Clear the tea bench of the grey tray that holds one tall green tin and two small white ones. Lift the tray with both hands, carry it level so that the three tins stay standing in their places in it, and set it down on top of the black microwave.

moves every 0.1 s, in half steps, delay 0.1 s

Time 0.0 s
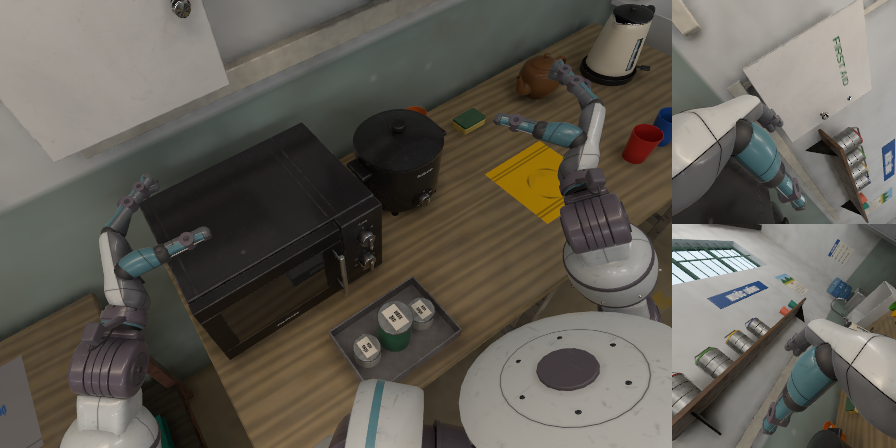C553 R578628410437490577577477560119t521486652i530630654m506630655e645740349 L423633359568487572574515434119t521513652i530370654m506370654e399730226

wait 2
R500502500
Re502500494 L500502500e502498497
Re502500490 Le506496495
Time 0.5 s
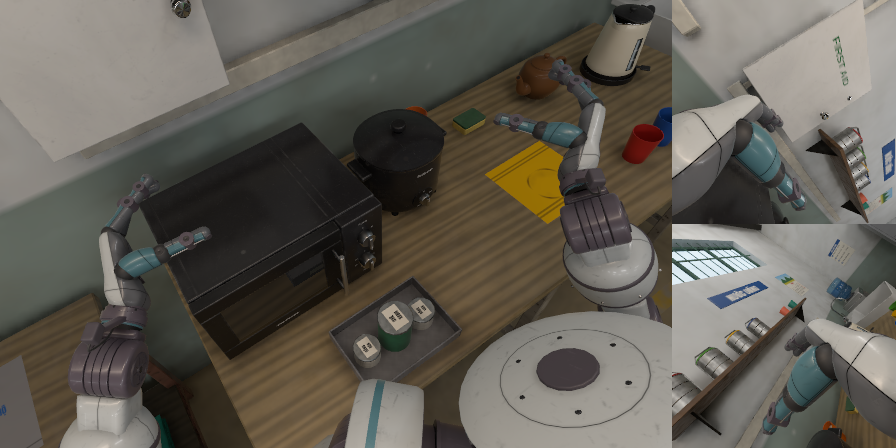C553 R578628410437490577577477560119t521486652i530630654m506630655e645741349 L423633359568487572574515434119t521513652i530370654m506370654e399730226

Re502498487 Le506494495
Re503500485 Le507494493
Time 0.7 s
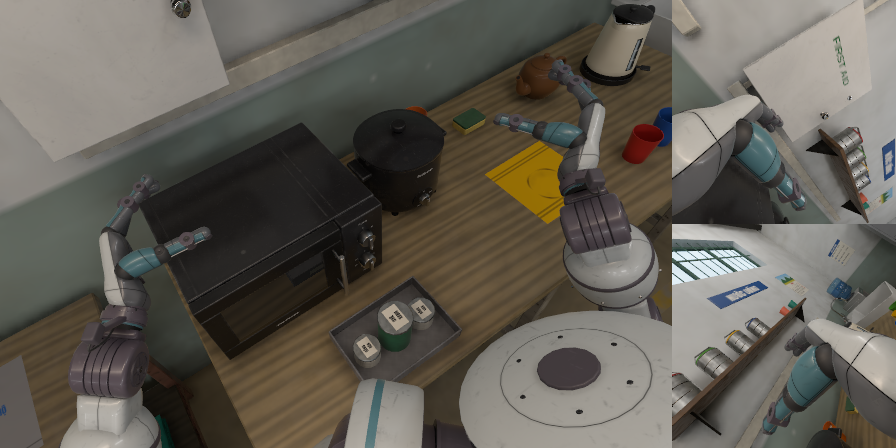C553 R578628410437490577577477560119t521486652i530630654m506630655e646740347 L423633359568487572573515434119t521513652i530370654m506370654e400730225

Re503498482 Le507492493
Re505498479 Le509492491
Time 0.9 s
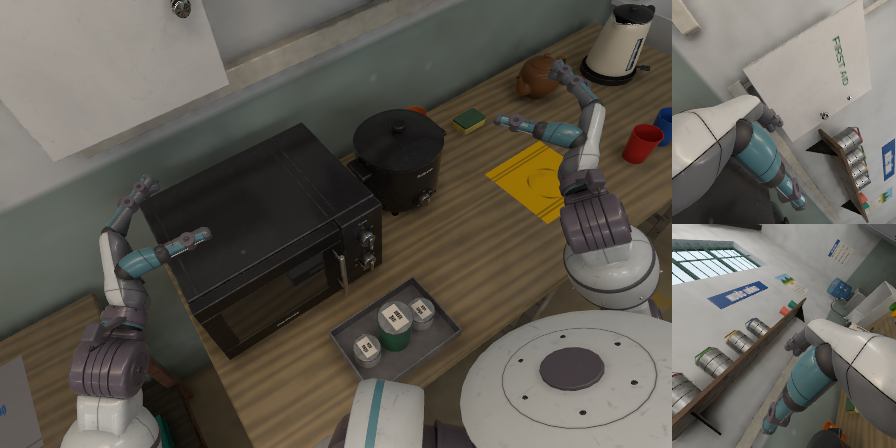C553 R578628410437490577577477560119t521486652i530630654m506630655e646740347 L423633359568487572573515434119t521513652i530370654m506370654e400730224

Re504496476 Le511490491
Re506496475 Le512490489
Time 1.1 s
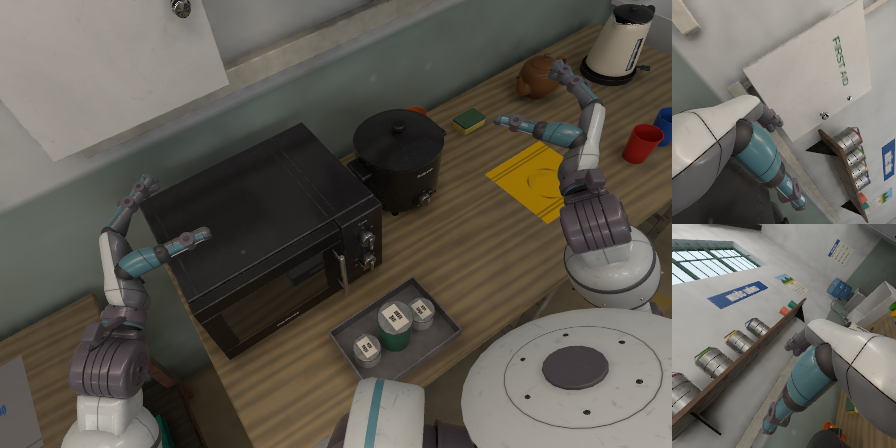C553 R578628410437490577577477560119t521486652i530630654m506630655e646740343 L423633359568487572574515434119t521513652i530370654m506370654e402728223

R502502501e505496472 Le512488489
Re506496470 Le514488488
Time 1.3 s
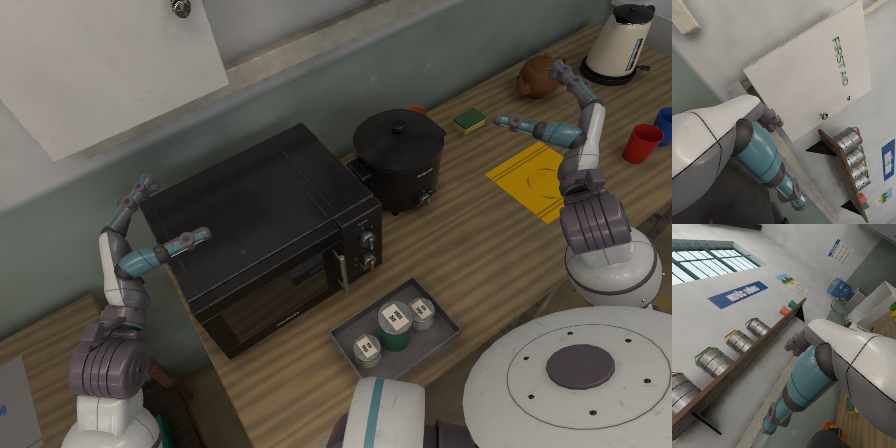C553 R577628410437490577577477560119t521486652i530630654m506630655e647739340 L423633359568487572574515434119t521513652i530370654m506370654e403727222

Re505494469 L500502503e515486489
Re504492466 Le516486487
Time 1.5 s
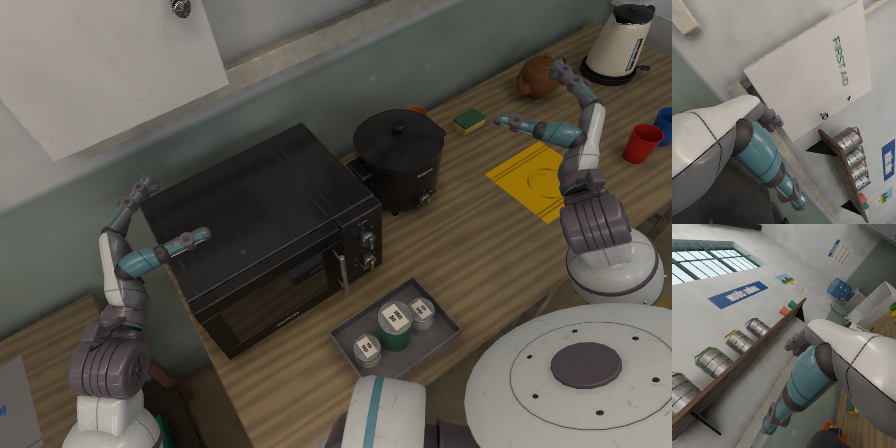C553 R578628410437490577577477560119t521486652i530630654m506630655e648738337 L423633359568487572573515434119t521513652i530370654m506370654e405726221

Re505492465 Le519486487
Re506490463 Le519486487
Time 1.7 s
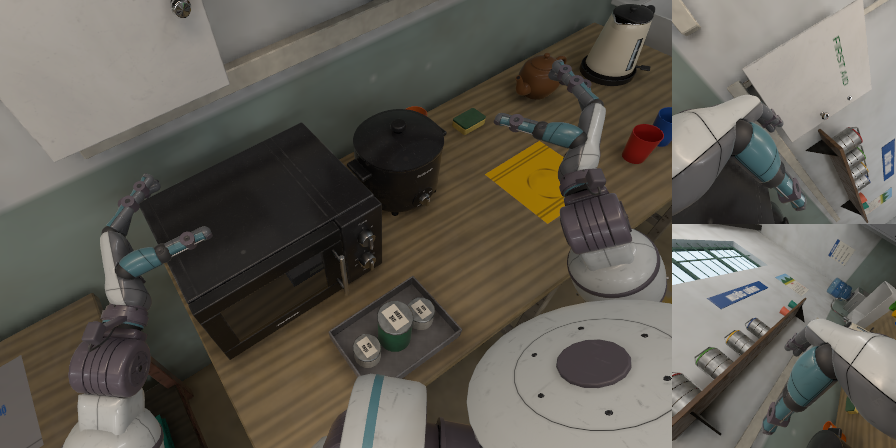C553 R578628410437490577577477560119t521486652i530630654m506630655e648738335 L423633359568487572573515434119t521513652i530370654m506370654e406725220

R499502502e506490463 Le521486488
R500502503e505490462 Le521484488
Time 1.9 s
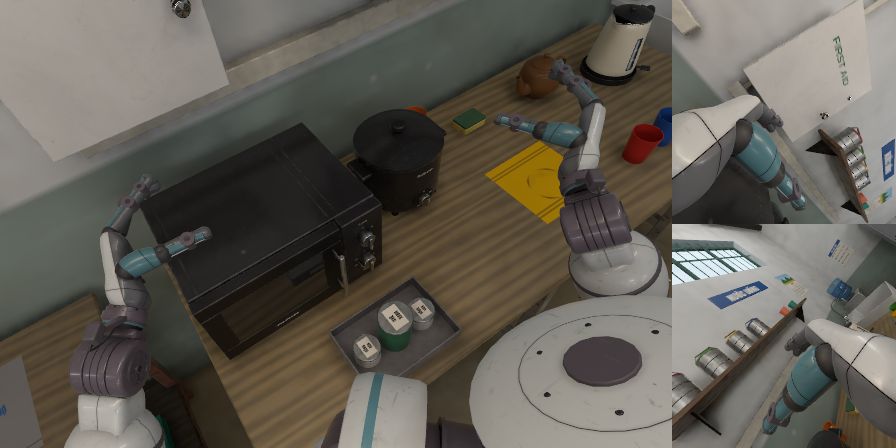C553 R578628410437490577577477560119t521486652i530630654m506630655e649736330 L423633359568487572573515434119t521513652i530370654m506370654e409723218

Re503488461 Le521484488
Re503486461 Le522484489
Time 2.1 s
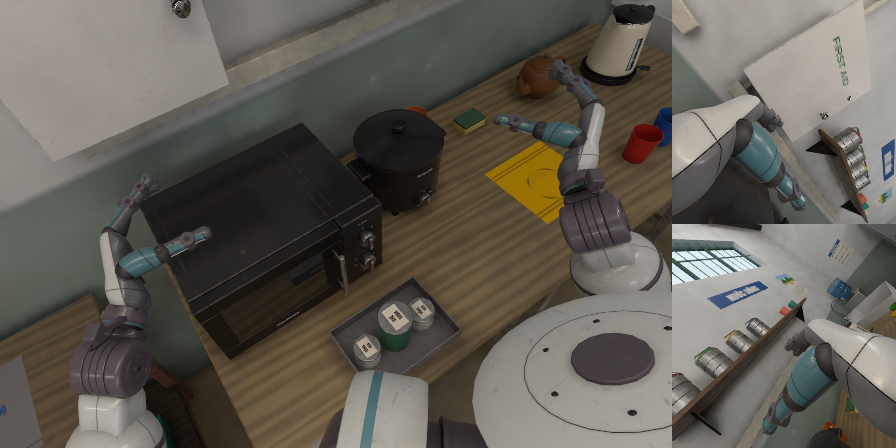C553 R578628410437490577577477560119t521486652i530630654m506630655e649736328 L423633359568487572573515434119t521513652i530370654m506370654e410722217

Re504486459 Le522484489
Re503484458 Le522484489
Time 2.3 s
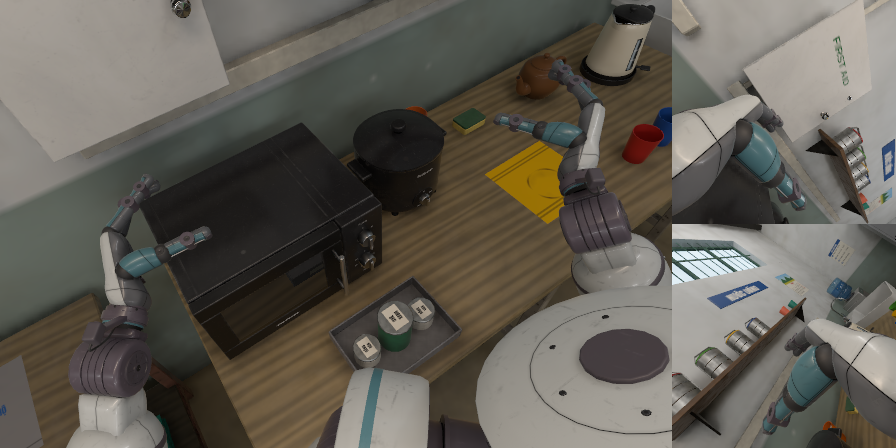C553 R578628410437490577577477560119t521486652i530630654m506630655e649734323 L423633359568487572574515434119t521513652i530370654m506370654e412721216

Re503484458 Le524484490
Re504482456 Le523484492
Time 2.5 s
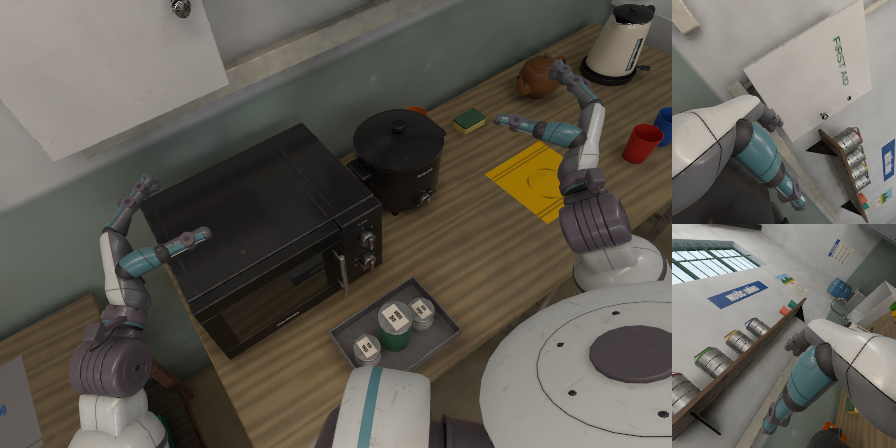C553 R578628410437490577577477560119t521486652i530630654m506630655e650732317 L423633359568486572574515434119t521513652i530370654m506370654e416718215

R500502500e504480456 L499502502e523484492
Re502478455 Le523482492
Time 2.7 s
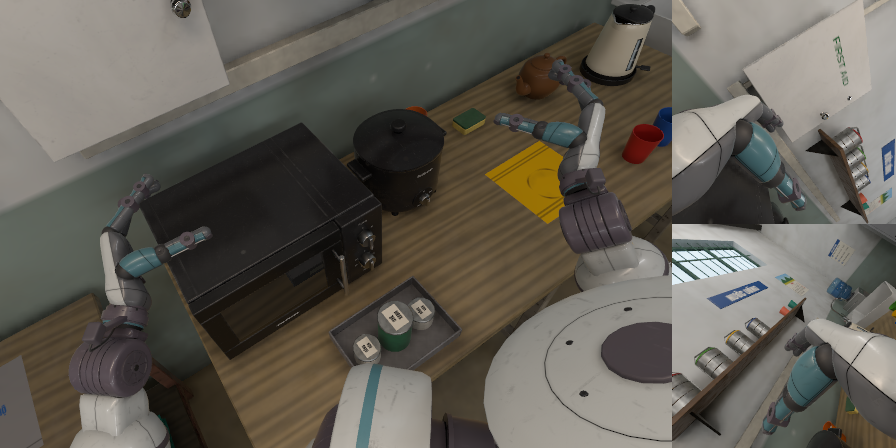C553 R578628410437490577577477560119t521486652i530630654m506630655e650731314 L423633359568486572574515434119t521513652i530370654m506370654e417718214

Re502476455 Le525482493
Re502474455 Le525484493
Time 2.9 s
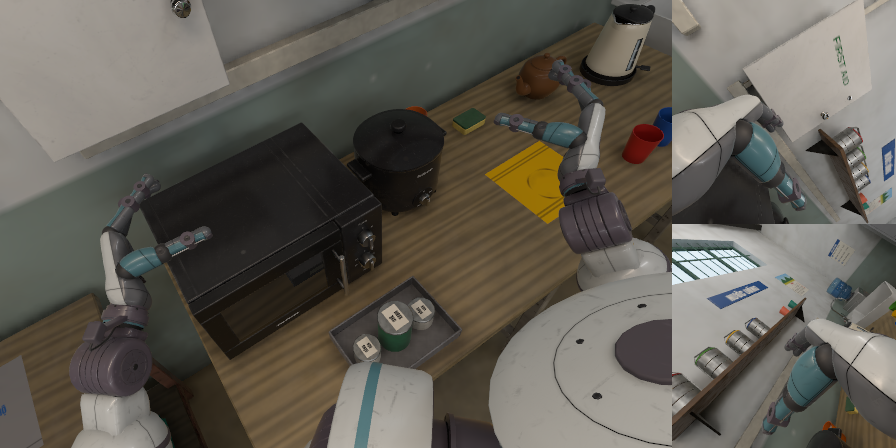C553 R578628410437490577577477560119t521486652i530630654m506630655e650727307 L423633359568486572573515434119t521513652i530370654m506370654e421715213

R500502503e499472456 Le523484494
Re499470456 Le523484494
